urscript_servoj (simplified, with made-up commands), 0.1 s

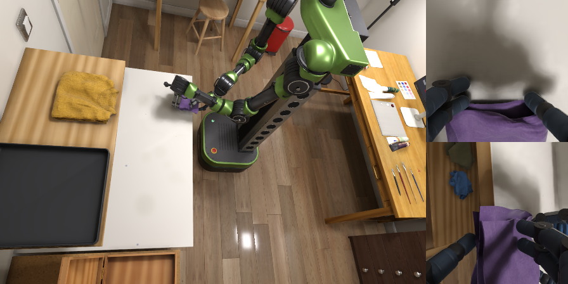R joints -53 -10 110 -5 -82 39, 413 93 806, 80 28 -53, 55 3 84, 44, tips 0 -31 146, 12 30 147, -12 30 147. L joints -12 13 95 41 -103 102, 512 56 818, 0 1 -100, -21 -98 -1, 61, tips 0 40 145, 12 -39 146, -12 -39 147. Torso joints 593. Base. Camera 644 854 2041, -24 -40 -89, -97 3 25
right: servoj([-0.9195, -0.1702, 1.9239, -0.0867, -1.4317, 0.6838])
right: rq_move(167)
right: set_thumb([0.000, -0.031, 0.146])
right: set_index([0.012, 0.030, 0.147])
right: set_middle([-0.012, 0.030, 0.147])
left: servoj([-0.2172, 0.2201, 1.6535, 0.7079, -1.8012, 1.7770])
left: rq_move(131)
left: set_thumb([0.000, 0.040, 0.145])
left: set_index([0.012, -0.039, 0.146])
left: set_middle([-0.012, -0.039, 0.147])
set_torso([0.593])
set_base([0.000, 0.000, 0.0000])

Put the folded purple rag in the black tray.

right: servoj([-0.9100, -0.1617, 1.9184, -0.0844, -1.4337, 0.6751])
right: rq_move(179)
right: set_thumb([0.000, -0.027, 0.145])
right: set_index([0.012, 0.026, 0.146])
right: set_middle([-0.012, 0.026, 0.146])
set_base([0.000, 0.000, -0.0002])
